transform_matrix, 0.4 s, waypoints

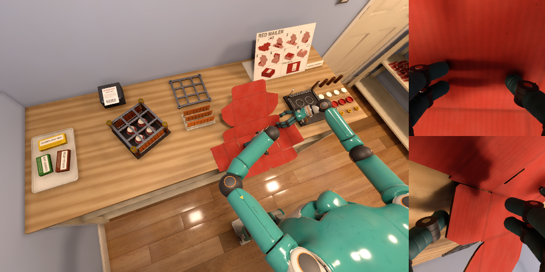R 595 -171 41, 19 72 -66, -75 54 37, 59, tips 0 -39 146, 12 37 147, -12 37 147. L 516 40 21, 18 -3 -98, 4 100 -3, 60, tips 0 39 145, 12 -37 146, -12 -38 147. Base. Camera 275 500 974, 35 -21 -91, -34 -94 8
right matrix: -0.627 -0.754 0.193 0.595 -0.427 0.541 0.725 -0.171 -0.651 0.372 -0.662 0.041; gripper: 0.059; thumb: 0.000 -0.039 0.146; index: 0.012 0.037 0.147; middle: -0.012 0.037 0.147
left matrix: -0.983 0.041 0.177 0.516 0.035 0.999 -0.033 0.040 -0.178 -0.027 -0.984 0.021; gripper: 0.060; thumb: 0.000 0.039 0.145; index: 0.012 -0.037 0.146; middle: -0.012 -0.038 0.147
base: 0.000 0.000 0.000

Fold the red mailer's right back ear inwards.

right matrix: -0.502 -0.864 -0.030 0.573 -0.584 0.314 0.749 -0.174 -0.638 0.394 -0.662 0.046; gripper: 0.058; index: 0.012 0.038 0.147; middle: -0.012 0.038 0.147
left matrix: -0.982 0.034 0.184 0.515 0.034 0.999 -0.005 0.041 -0.184 0.002 -0.983 0.011; gripper: 0.065; thumb: 0.000 0.039 0.146; index: 0.012 -0.047 0.149; middle: -0.012 -0.039 0.147
